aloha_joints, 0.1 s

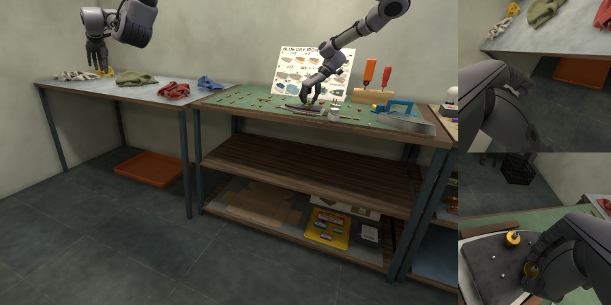R joints -36 51 98 92 -49 -88, 201 -428 833, -1 0 -100, 37 93 0, 18, tips 14 30 124, 22 64 126, 5 63 124, -11 40 60, -27 38 55. L joints 21 21 80 23 -65 -4, 592 425 984, 0 0 -100, -100 0 0, 96, tips 15 12 123, 26 -105 124, 5 -106 125, -16 -106 122, -40 -102 103. Torso joints 611. Base. Camera -694 491 1141, 80 -43 -43, -47 -88 1
[0.371, 0.371, 1.398, 0.395, -1.136, -0.068, 1.00, 0.015, 0.012, 0.123, 0.026, -0.105, 0.124, 0.005, -0.106, 0.125, -0.016, -0.106, 0.122, -0.040, -0.102, 0.103, -0.623, 0.894, 1.704, 1.598, -0.862, -1.533, 0.18, 0.014, 0.030, 0.124, 0.022, 0.064, 0.126, 0.005, 0.063, 0.124, -0.011, 0.040, 0.060, -0.027, 0.038, 0.055, 0.611, 0.000, 0.000, 0.000]

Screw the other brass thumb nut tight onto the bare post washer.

[0.371, 0.370, 1.399, 0.394, -1.136, -0.068, 1.00, 0.015, 0.012, 0.123, 0.026, -0.105, 0.124, 0.005, -0.106, 0.125, -0.016, -0.106, 0.122, -0.040, -0.102, 0.103, -0.775, 0.889, 1.802, 1.451, -0.493, -1.095, 0.03, 0.016, 0.043, 0.121, 0.021, 0.057, 0.124, 0.005, 0.058, 0.123, -0.011, 0.040, 0.058, -0.027, 0.039, 0.053, 0.611, 0.000, 0.000, 0.000]
